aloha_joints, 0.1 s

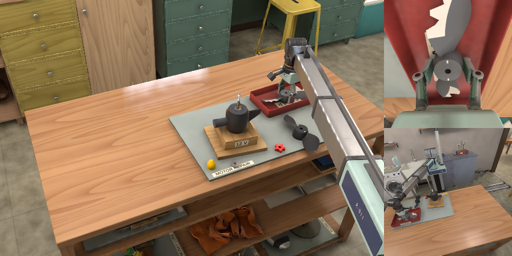R joints 21 89 251 251 0 -89 -114, 946 -346 33, 0 0 -100, 100 4 0, 57. Torso joints 584. Base. Camera -148 598 1044, 69 -32 -65, -42 -91 1
[0.369, 1.557, 0.251, 0.251, 0.002, -1.561, -1.985, 0.60, 0.584, 0.000, 0.000, 0.000]

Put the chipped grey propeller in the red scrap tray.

[0.369, 1.556, 0.251, 0.251, 0.002, -1.560, -1.985, 0.76, 0.584, 0.000, 0.000, 0.000]
